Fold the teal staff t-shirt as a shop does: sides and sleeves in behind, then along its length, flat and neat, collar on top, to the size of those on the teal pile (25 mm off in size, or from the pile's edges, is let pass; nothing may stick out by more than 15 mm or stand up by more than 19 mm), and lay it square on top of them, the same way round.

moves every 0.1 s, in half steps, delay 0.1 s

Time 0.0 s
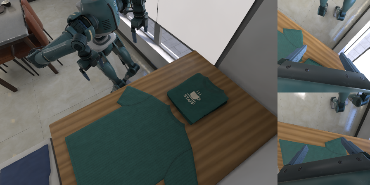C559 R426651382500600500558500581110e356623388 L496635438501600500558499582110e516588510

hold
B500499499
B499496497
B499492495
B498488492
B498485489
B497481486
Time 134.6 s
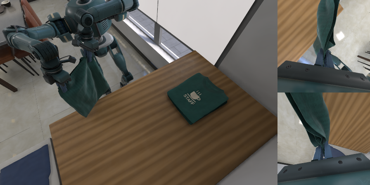C559 R399629339479597484587511451007e352591391 L422630385476595479414489550006e483591454

R450500487494492515500 L431500494496492514500
R450500487493492517500 L430498496494492515500
R453500486493492517500 L433498495494492515500
R454498484495492516500 L433498495495492516500
R451498485495490516500 L431498494495492516500
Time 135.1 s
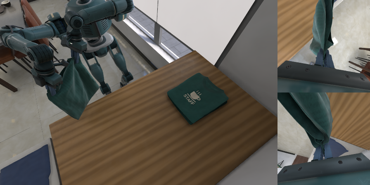C559 R387630336468592477588519456007e345591392 L405630384466590473413481545006e476591451

R451500485493490517500e473496510 L431498494495492516500
R451500485493492517500e473496510 L430498496494492515500
R451498485494492515500e474498508 L430498496494492515500
R453498486494492515500 L433498495495492516500
R451498485493492517500 L431498494495492516500
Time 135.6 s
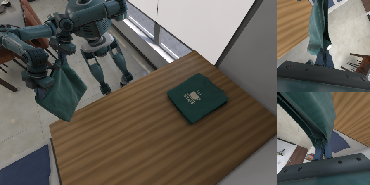C559 R373629331457585469587531462007e338591393 L384630382456583465413470539006e467592449

R454498484493492517500 L431498494494492515500
R459500487495492513500 L442498496496494511500
R479500492 L470498499498496508500
R495500497498498503500 L493498500
hold
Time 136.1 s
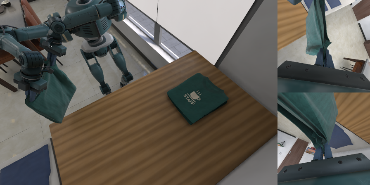C559 R363629328451578463586538466007e332592395 L371630381450577460414463536006e459593447

hold
hold
hold
hold
hold
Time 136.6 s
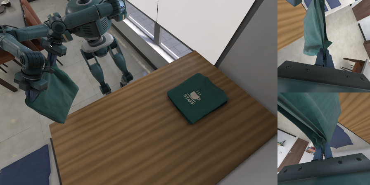C559 R364629328450578462586538466007e332592395 L371630381450577460414463536006e459593448

hold
hold
hold
hold
hold
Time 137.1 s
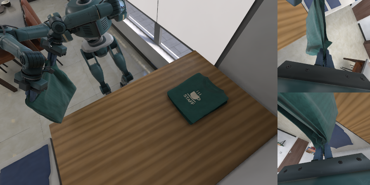C559 R364629328450578462586538466007e332592395 L371630381450577460414463536006e459593448

hold
hold
hold
hold
hold
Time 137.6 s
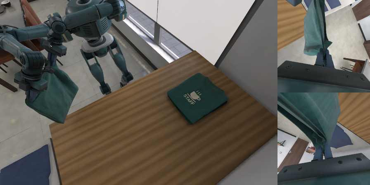C559 R364629328450578462586538466007e332592395 L371630381450577460414463536006e459593448

hold
hold
hold
hold
hold
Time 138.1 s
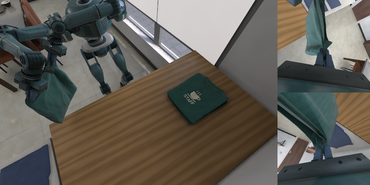C559 R364629328450578462586538466007e332592395 L371630381450577460414463536006e459593448

hold
hold
hold
hold
hold
hold
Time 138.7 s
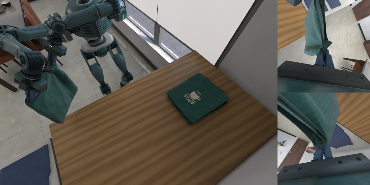C559 R364629328450578462586538466007e332592395 L371630381450577460414463536006e459593448

hold
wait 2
B502500502
B508502509
B516505521
B526508534
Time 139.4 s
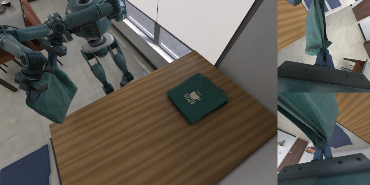C559 R366629327451578462586538466007e334592393 L373629380450577459414463535006e460593447

B535510546
B542513555
B548515563
B553517570
B557518576
